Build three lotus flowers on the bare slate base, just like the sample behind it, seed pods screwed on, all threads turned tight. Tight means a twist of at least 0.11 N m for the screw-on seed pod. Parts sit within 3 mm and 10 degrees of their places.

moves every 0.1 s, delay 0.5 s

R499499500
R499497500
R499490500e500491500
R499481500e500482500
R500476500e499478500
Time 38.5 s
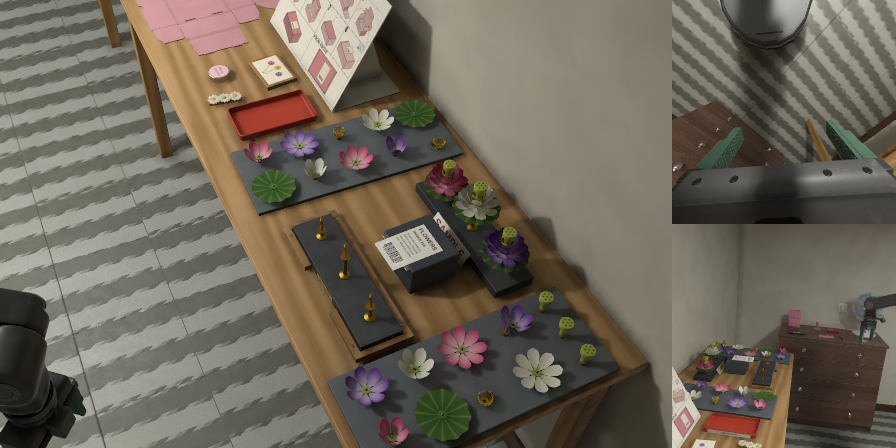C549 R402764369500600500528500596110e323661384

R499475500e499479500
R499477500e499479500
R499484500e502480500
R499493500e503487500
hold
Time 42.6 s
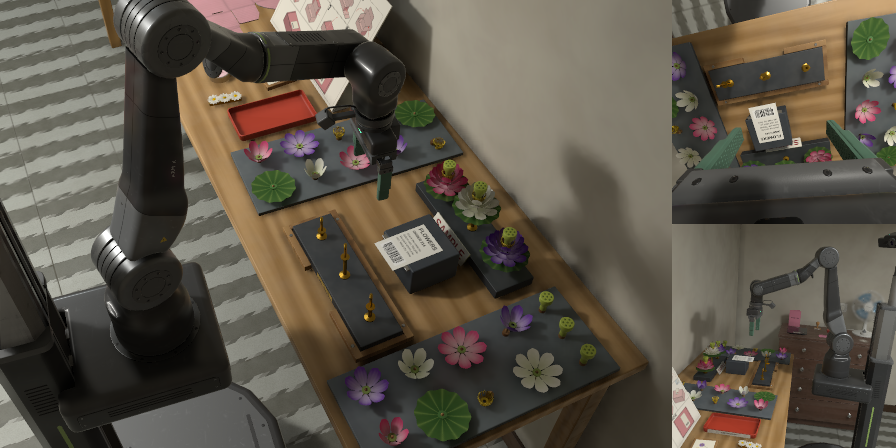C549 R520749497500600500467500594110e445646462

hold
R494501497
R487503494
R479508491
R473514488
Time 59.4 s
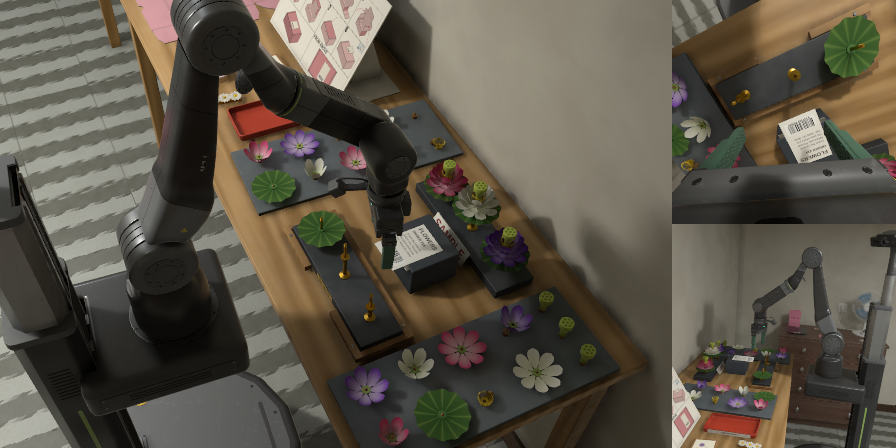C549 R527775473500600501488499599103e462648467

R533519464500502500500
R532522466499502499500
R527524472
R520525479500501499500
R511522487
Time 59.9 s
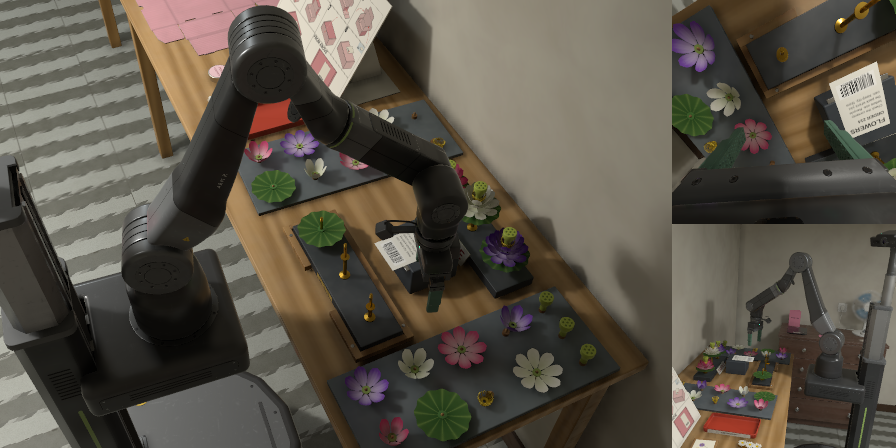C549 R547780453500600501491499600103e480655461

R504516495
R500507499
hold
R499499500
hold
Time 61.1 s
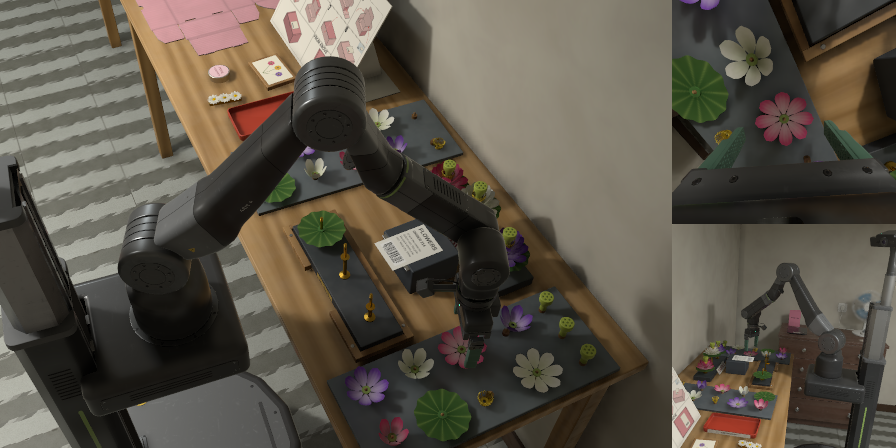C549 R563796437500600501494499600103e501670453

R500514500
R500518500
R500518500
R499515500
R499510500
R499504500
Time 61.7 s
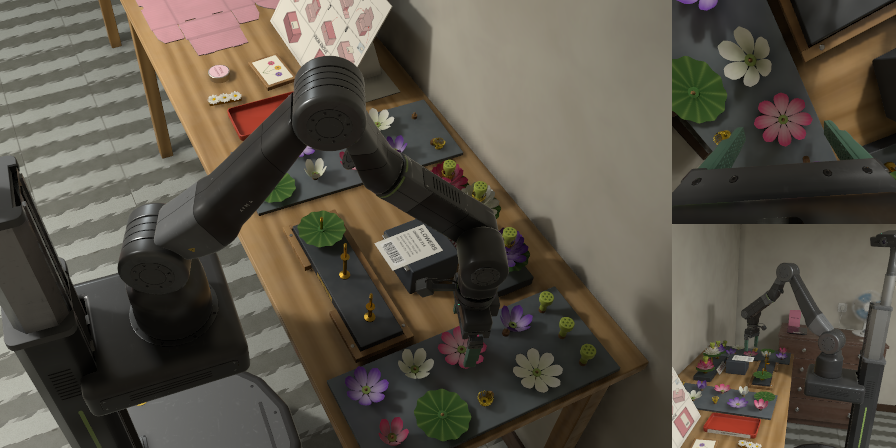C549 R563797437500600501494499600103e501671453

hold
hold
R499499500499501500480
hold
R499499501500500500500
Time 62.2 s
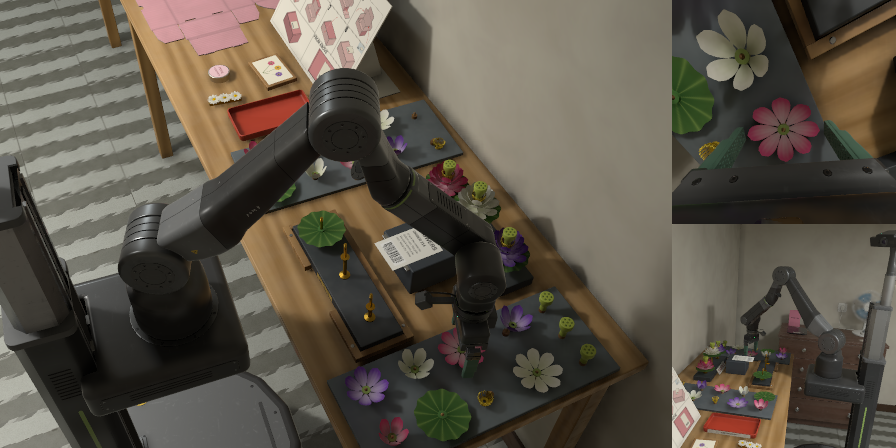C549 R563806437500600501494499600103e506675453

hold
hold
hold
hold
hold
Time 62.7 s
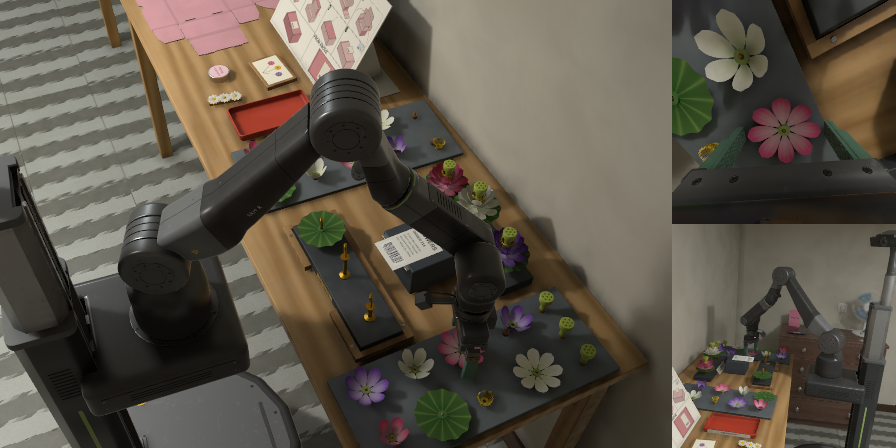C549 R563806437500600500495500600094e506676453

hold
hold
hold
hold
hold
hold
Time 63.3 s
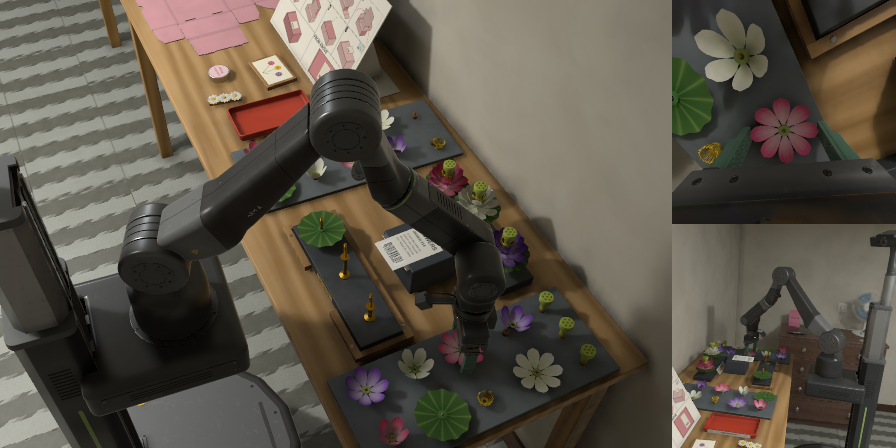C549 R563806437500600500495500600085e506676453

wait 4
R498491501
R497481502
R490470510
R481464519
R473466527500499500500
R468471532
R466475535
R465478537
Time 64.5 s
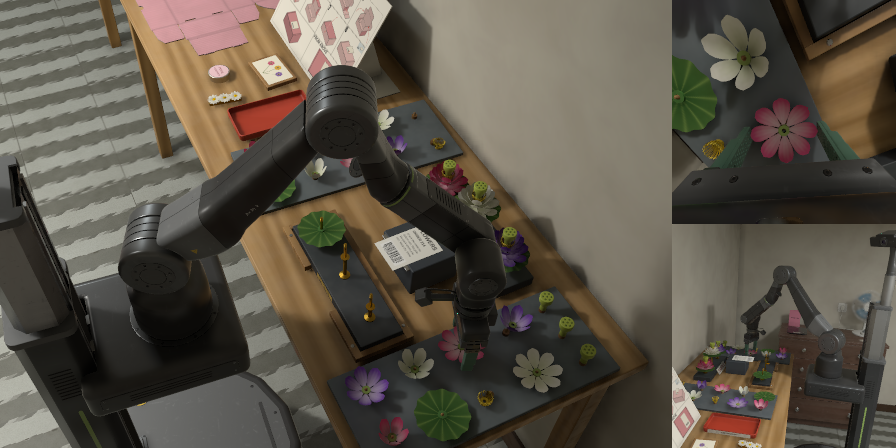C549 R563802437500600500495500600084e504673453

R464481537
R463483538
R462486538501499501500
R462488538
R462490539500499500500
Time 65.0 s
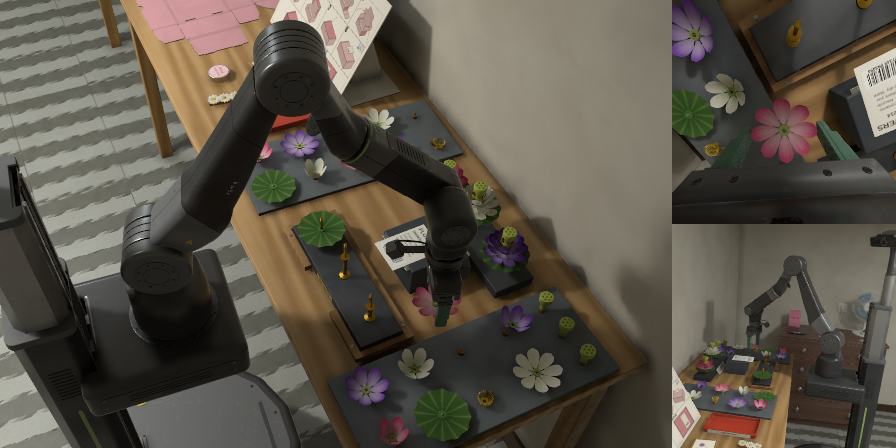C549 R548786452501600500494500600084e486659460

R462493539
R461496539
R461499539
R462504539501499501500
R464510538
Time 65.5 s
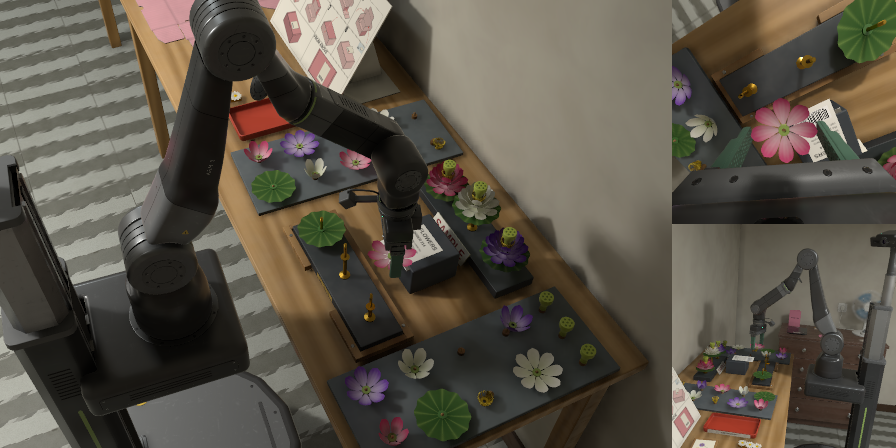C549 R528777473500600500493500600084e466650467

R470519532
R477525525
R487524514
R495518506
R498509501
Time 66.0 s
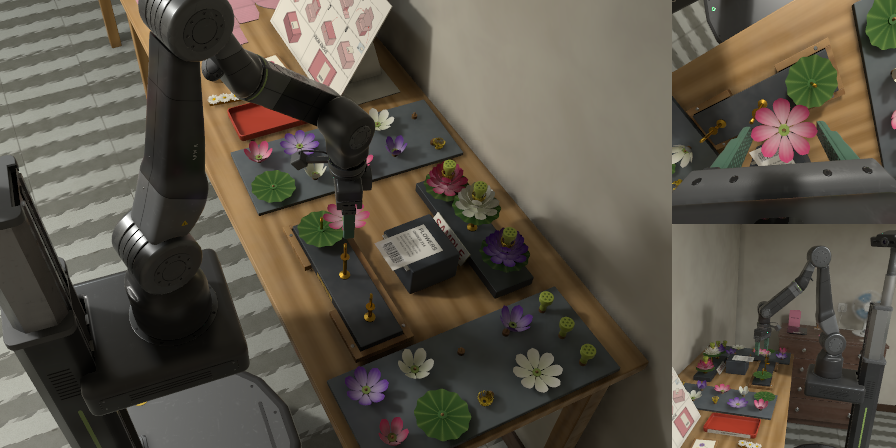C549 R507776494501600500492500600084e452646472

R499503500
hold
hold
hold
hold
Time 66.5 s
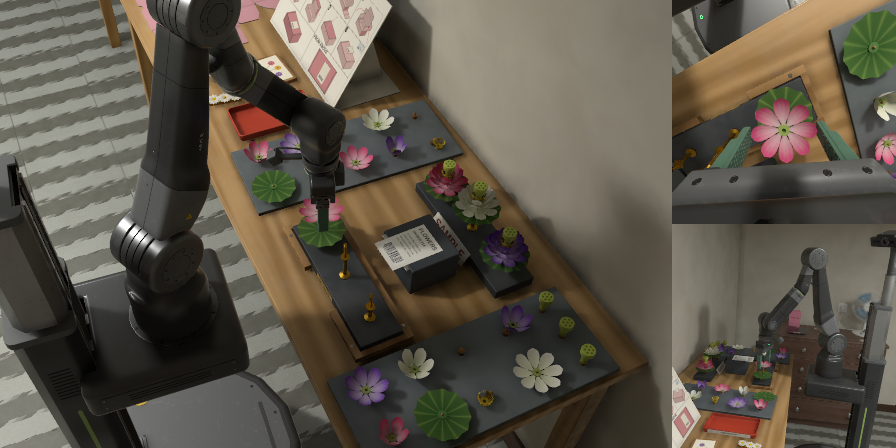C549 R497787505500600500492500600084e454649482

R500499499
R501500498
hold
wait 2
R499502499
R499504499
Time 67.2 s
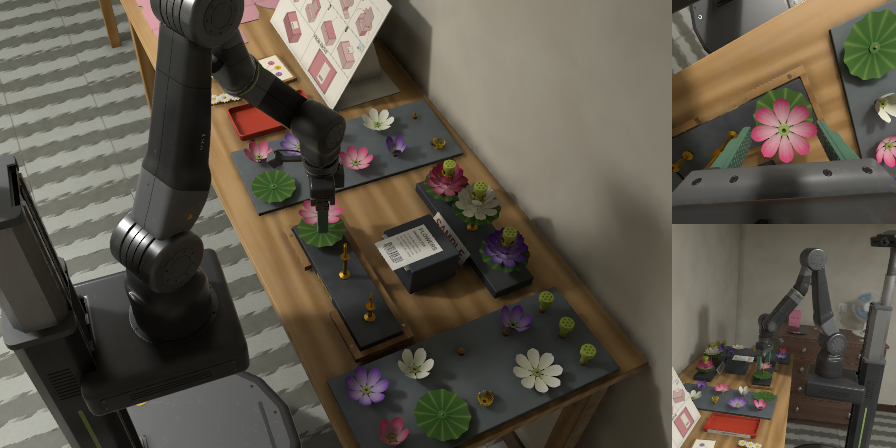C549 R497788505500600500491500600084e455650483

R499505500
R500505500
hold
hold
hold
R499505499
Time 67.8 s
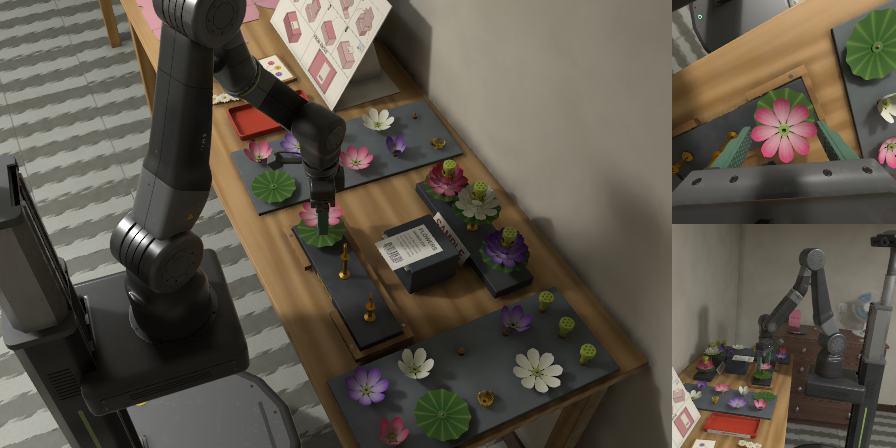C549 R497789505500600500491500600084e456650483

R499510499
R500513500
R500514500
R500512500
R500508499500500500516
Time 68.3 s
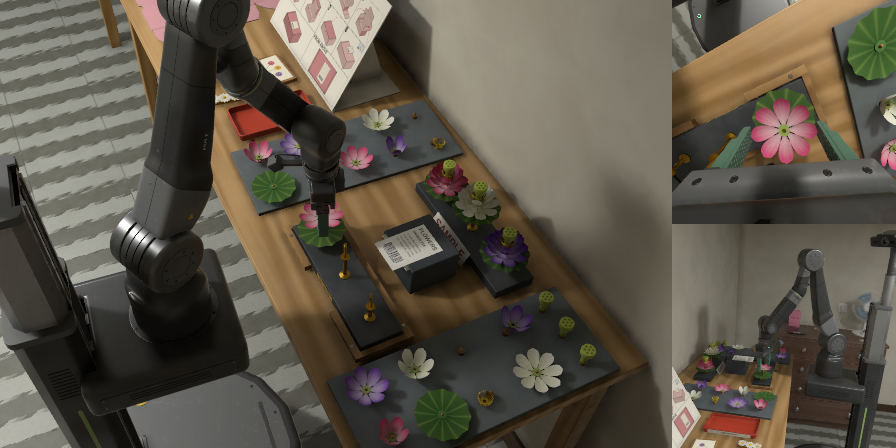C549 R497790505500600500491500600084e457651484

hold
R499501499
hold
hold
hold
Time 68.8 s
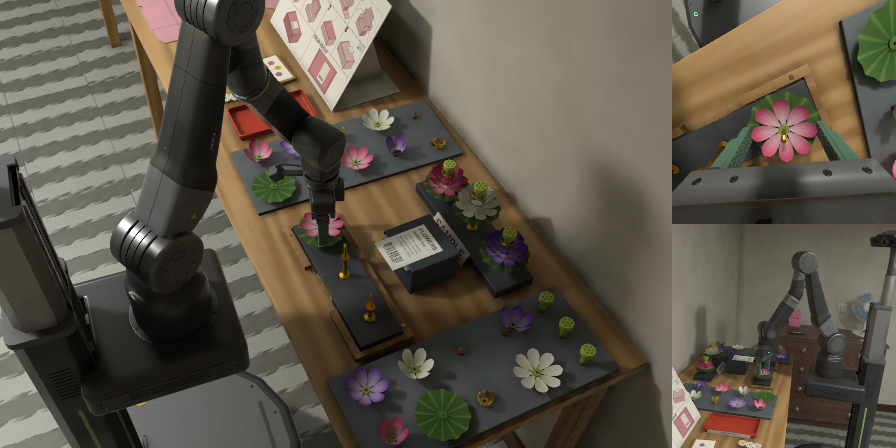C549 R497797505500600500491500600084e461654490

R500490500
R500480500
R500475503
R502476509500500500489
R508482524
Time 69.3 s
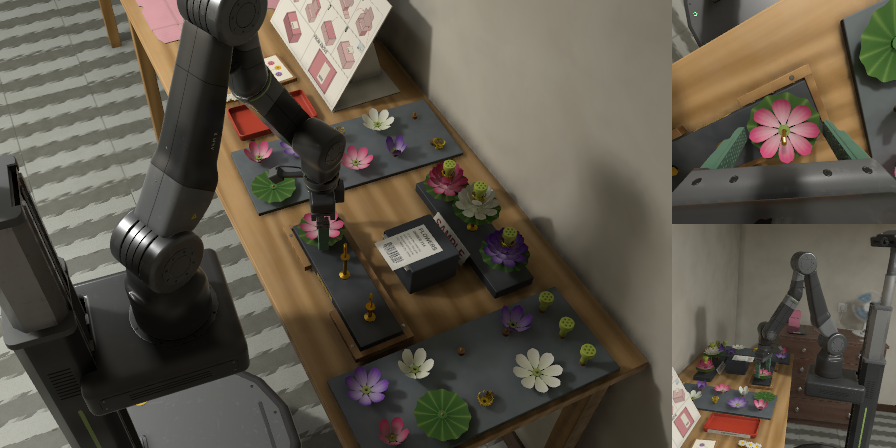C549 R497798505500600500492500600100e462655491

R513489539
R515496547
R516500550
R516503550
R516505550
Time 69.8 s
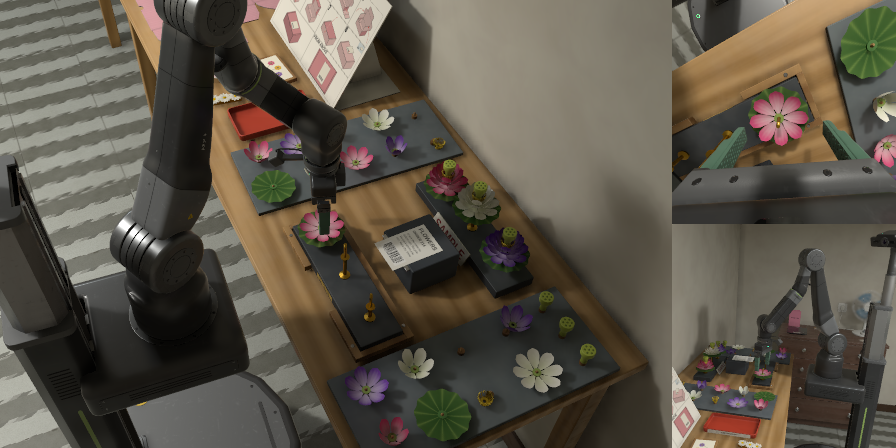C549 R497788507500600500492500600100e456650484

R516508549501501499500
R516510548
R514512543
R511514536
R507514524
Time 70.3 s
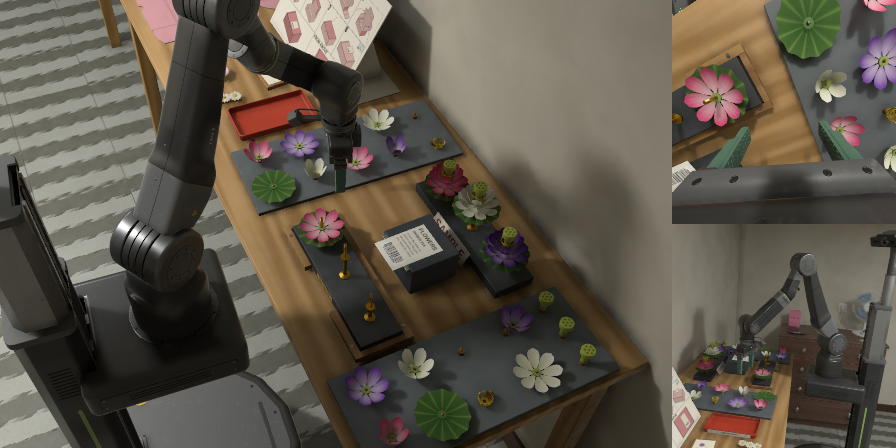C549 R506787535500600499491501600089e459656496

R504511512
R501506503
hold
hold
hold
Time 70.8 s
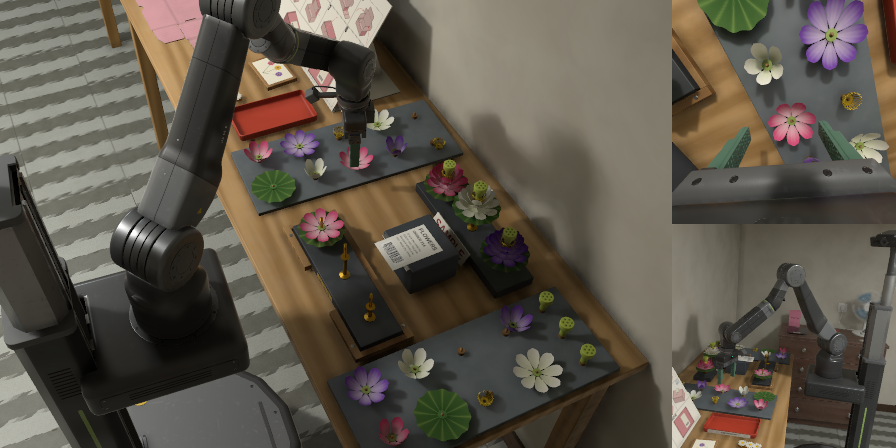C549 R514794559500600500492500600089e465668512

R500499499
hold
R500502499
R501507499
R501512499
R500514498
R499512498
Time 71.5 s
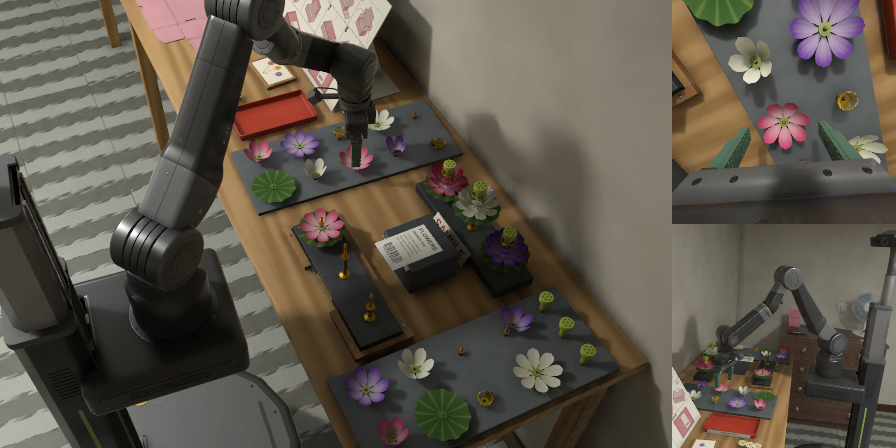C549 R514796561500600500492500600089e467671516

R500509499
R499505499
R499502499
hold
hold
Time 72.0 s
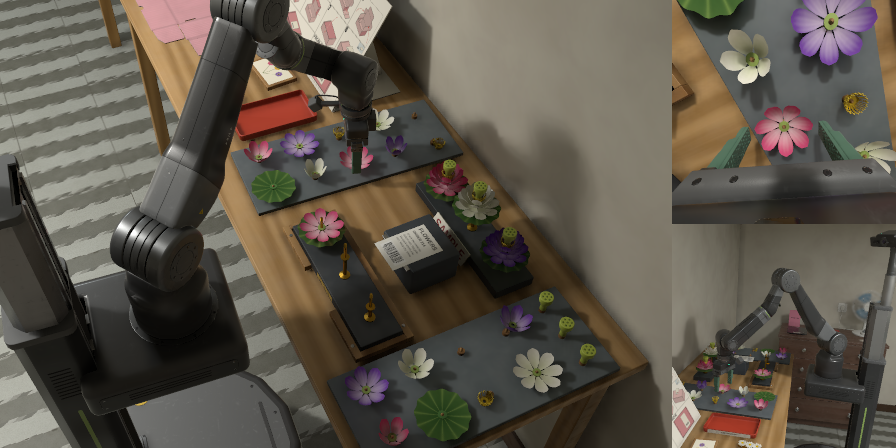C549 R515802561500600500492500600089e469674518

hold
R500499499500500500482
hold
hold
hold
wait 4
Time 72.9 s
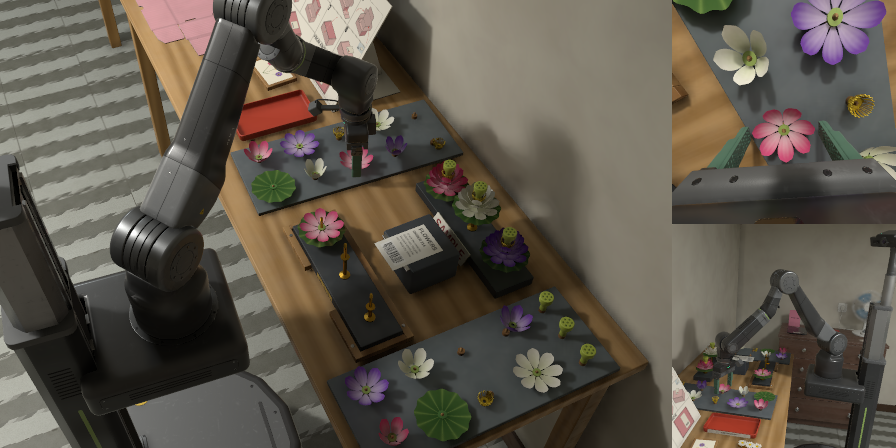C549 R515804561500600500492500600089e469676519

hold
hold
hold
hold
hold
hold
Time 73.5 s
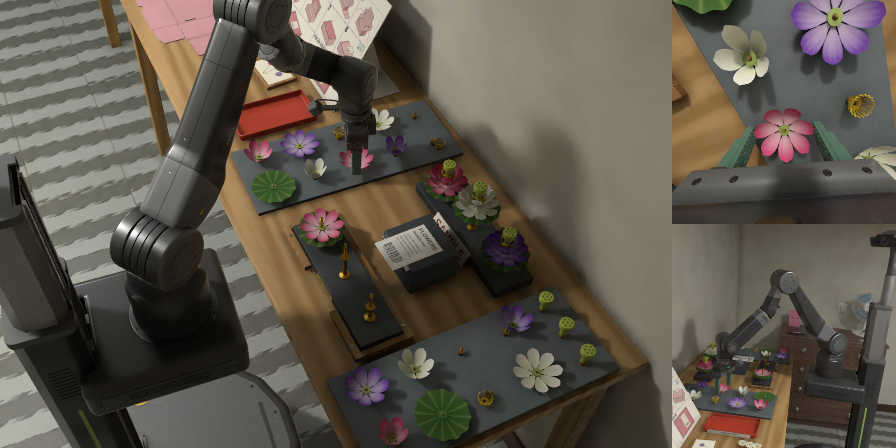C549 R515804561500600500492500600074e469676519

hold
R499499499500500500497
R499499499500500500496
R500499499500500500509
hold
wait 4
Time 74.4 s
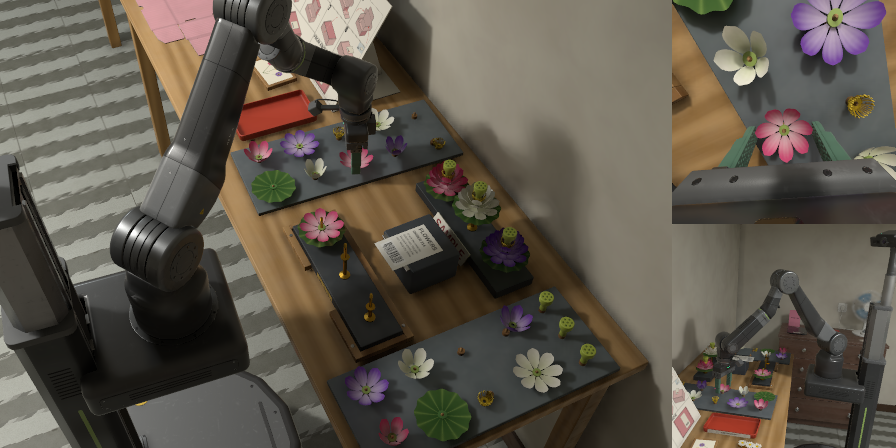C549 R515804561500600500492500600071e469676519

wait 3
R499492499
R499483497500499500500
R495477486500496500500
R491476474500492500500
R487477464500489500500
R485479458500487500500
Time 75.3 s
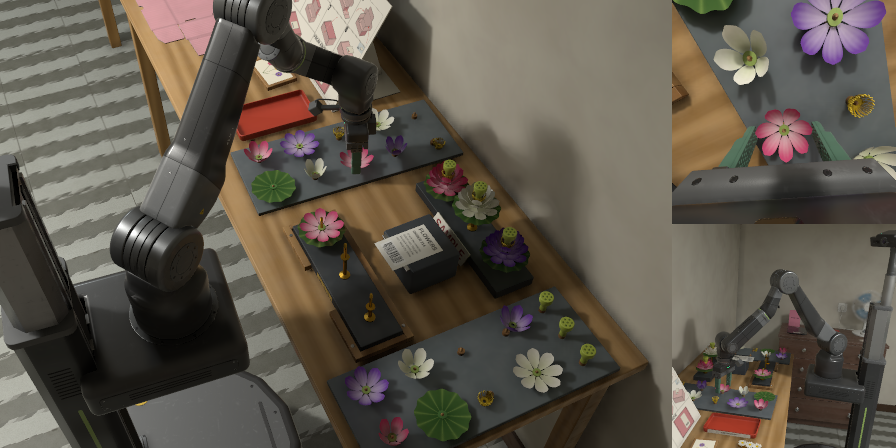C549 R515804561500600500492500600071e469676519

R485481455500487500500
R484484454500487500500
R484486454500487500500
R484487453499487500500
R484489453499487500500
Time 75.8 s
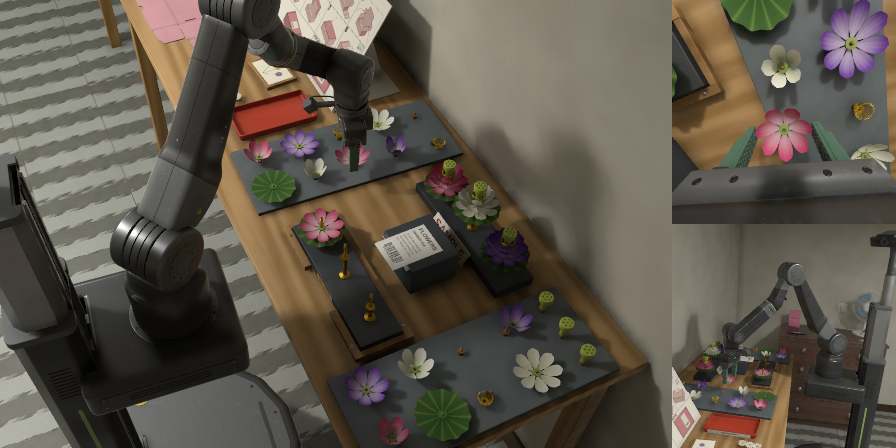C549 R511793551500600500482500598071e465666509

R483492453500487501500
R485496457500489501500
R487500464499491500500
R492505477499494500500
R495507487500497500500
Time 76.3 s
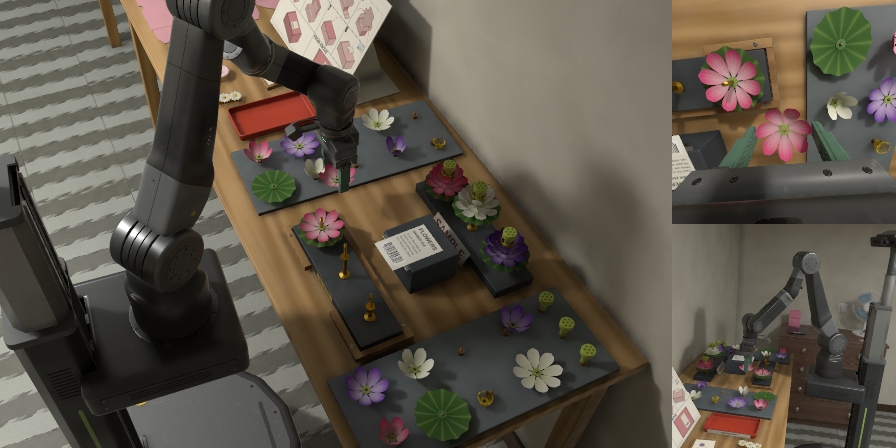C549 R503785526501600500458500591071e457653491

R498505494
hold
hold
hold
R500503500
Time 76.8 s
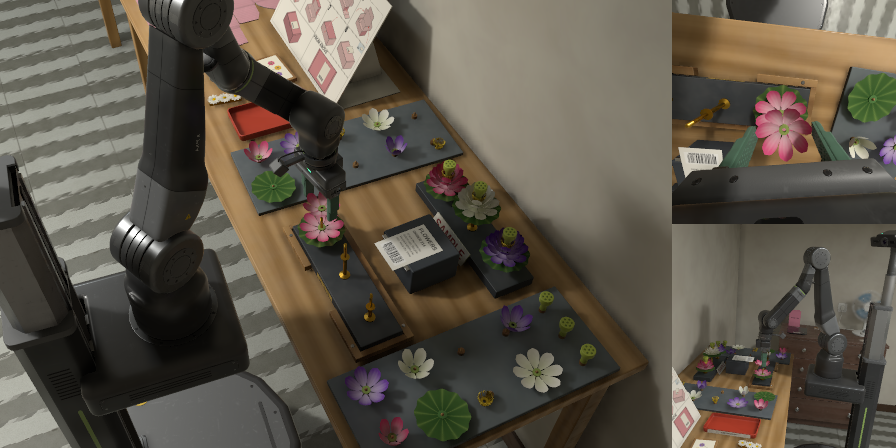C549 R496784506500600500441500581071e452648480

R500506500
R500506500
R500505500
hold
R500501499
hold
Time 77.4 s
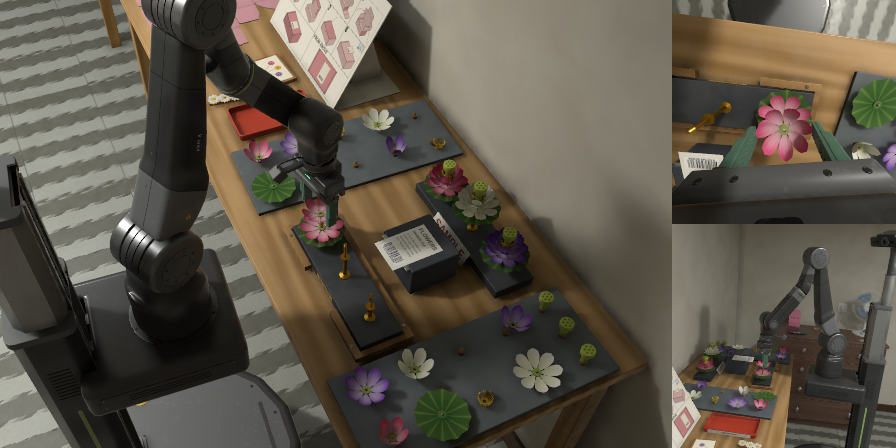C549 R496786504500600500440500580071e453648480

hold
R499507500
R499514500
R500515499
R500512499500500500515
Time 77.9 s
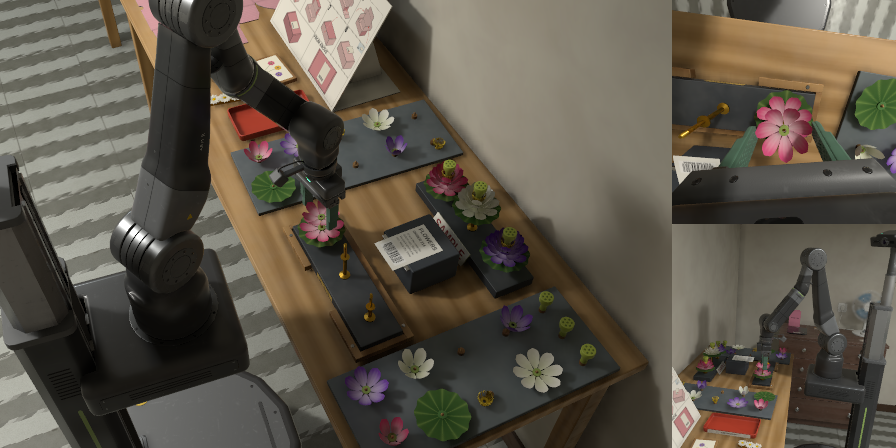C549 R496788505500600500440500580071e454649482

R499506499
hold
hold
hold
hold
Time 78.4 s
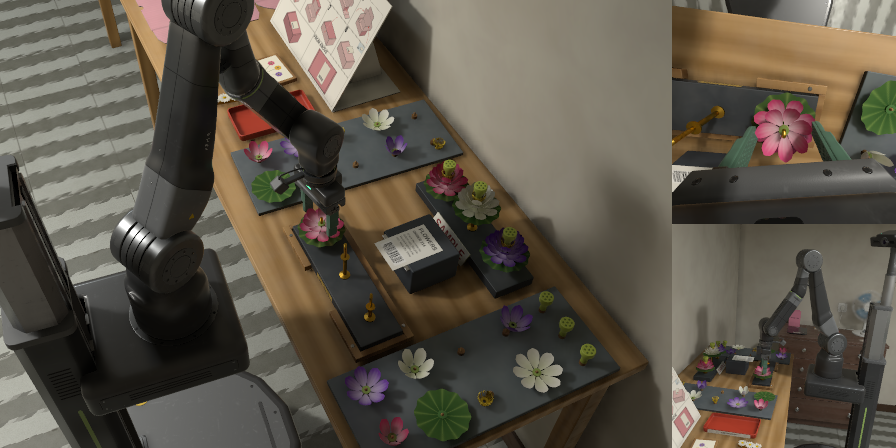C549 R496793505500600500440500580071e458652486

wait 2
R500491500
R499483501
R495481507
R490484515500501500491
R483488528
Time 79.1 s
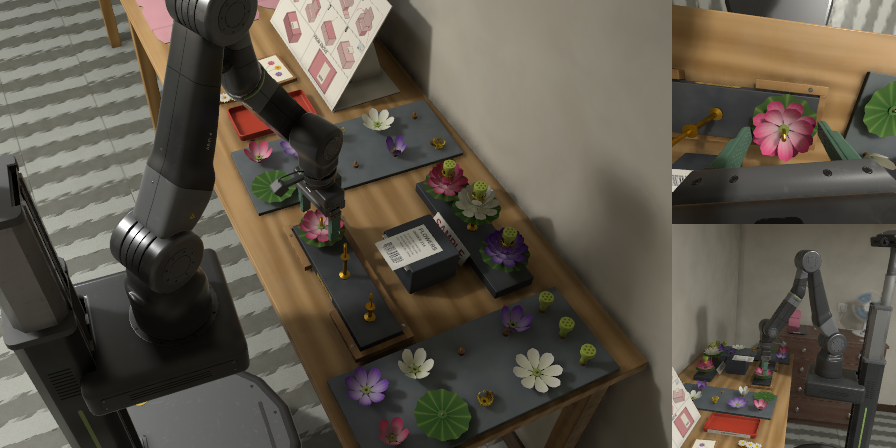C549 R496794504500600500440500580087e459652487

R477493538500501500500
R474497543500502500500
R474500543
R474502543500502501500
R474504544
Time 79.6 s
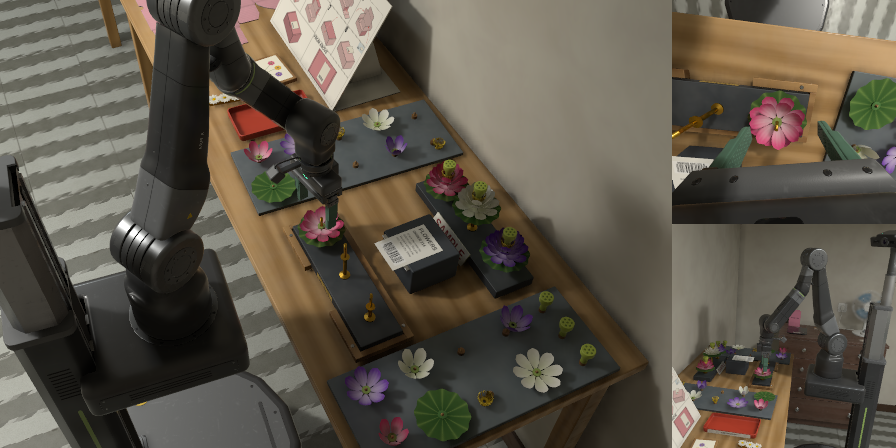C549 R494787508500600500441500581087e452649483

R474506544501502500500
R474506543501502500500
R474508542501502501500
R475510542
R478512537501501500500
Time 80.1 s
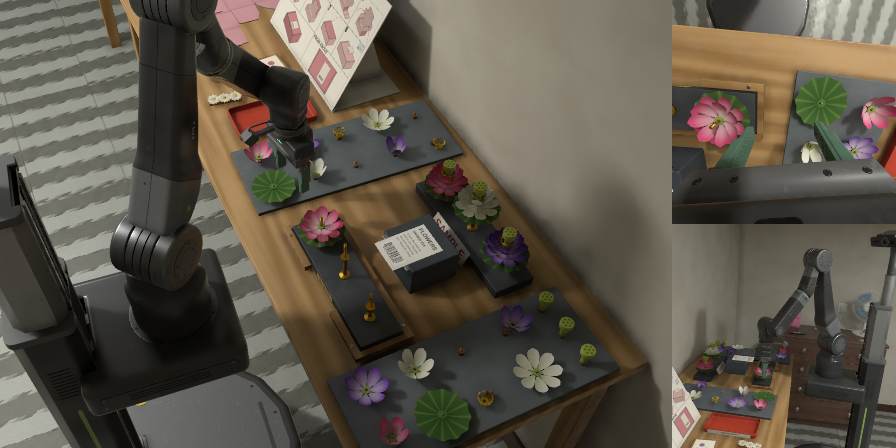C549 R480785531500600499443501582078e445651492

R482513530501502500500
R488512520
R493510511
R497506503
hold
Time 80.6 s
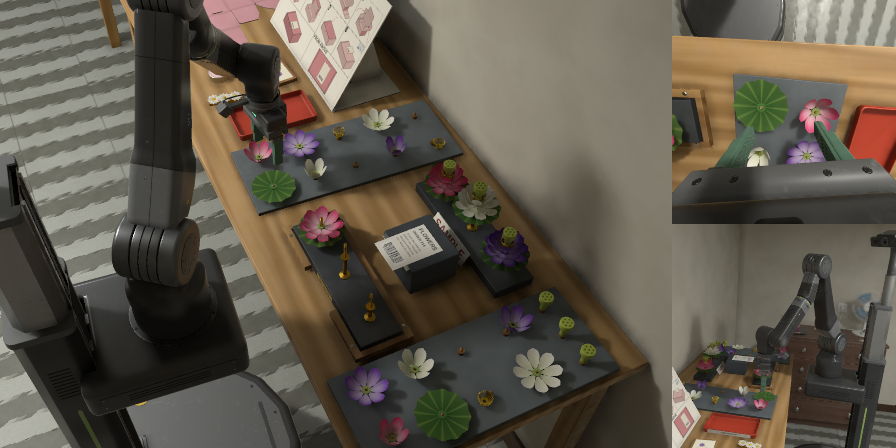C549 R466790555500600500446500584078e439657506

hold
hold
R501507500
R501514501
R501515500
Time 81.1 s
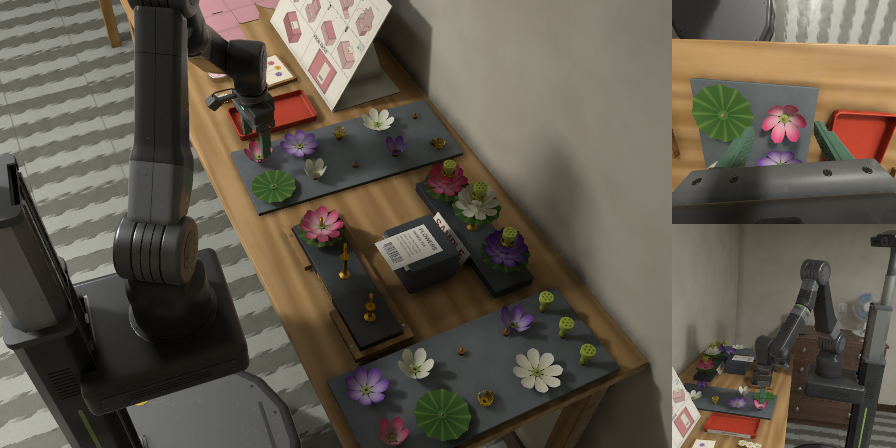C549 R459796565500600500448500585078e436662515

R501511499
R500506499
R500501499
hold
hold
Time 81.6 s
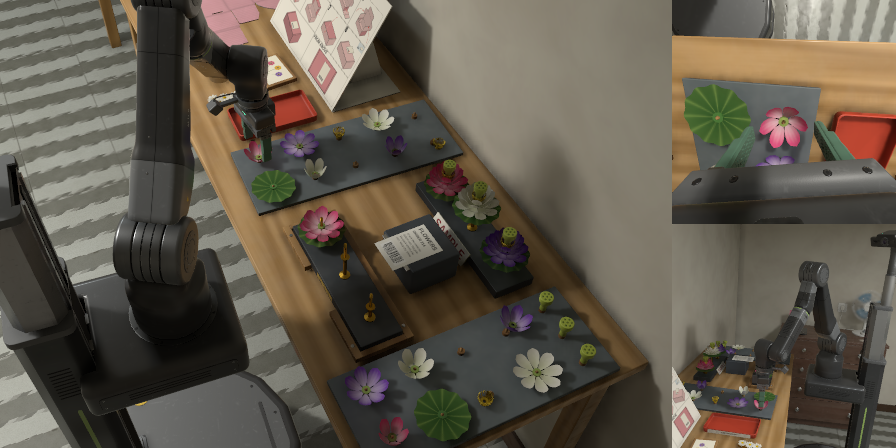C549 R460800565500600500448500585078e437664517

R500499499500500500482
hold
hold
hold
hold
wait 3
